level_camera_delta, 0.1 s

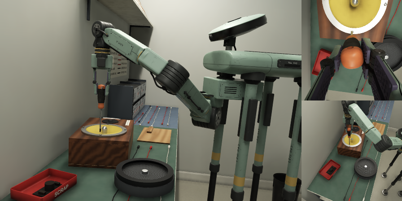R -199 135 1066, 1 100 1, 100 -1 9, 31. Base. Camera 462, 1 15 99, 100 -7 0

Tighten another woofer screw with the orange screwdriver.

R487497515500439501469 B500500500
